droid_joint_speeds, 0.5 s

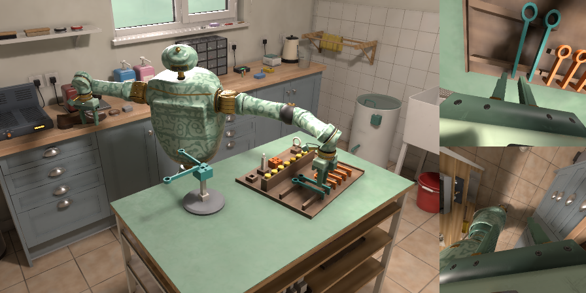R joints 140 89 -102 128 165 -143 98, 336 -392 186, -2 0 -100, 1 -100 0, 60. L joints 104 81 -86 50 126 -118 -108, 394 720 90, -1 -1 -100, -90 44 0, 24. Torso joints 252. Base. Camera 1688 721 904, -84 -28 -47, -31 95 -1

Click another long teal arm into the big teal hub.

[0.00, 0.00, 0.00, 0.00, 0.00, 0.00, 0.00, 0.46, -0.09, -0.02, -0.05, -0.09, -0.01, 0.17, -0.14, 0.78, 0.000, 0.000, 0.000, 0.000]
